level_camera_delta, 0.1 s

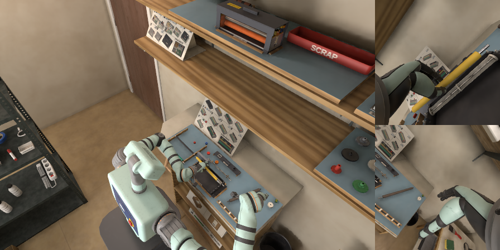R 276 1033 445, -1 100 0, 78 1 63, 81, tips 13 -10 103, 18 89 104, 3 90 105. L 85 1332 820, 44 83 35, -64 56 -53, 10, tips 12 -27 104, 19 -49 106, 3 -51 105. Base. Camera 1418, -2 74 67, 100 3 0

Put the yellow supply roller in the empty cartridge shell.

R500500500t500500500 L505509477504501496490t502483494i498512496m500505498 B500500500
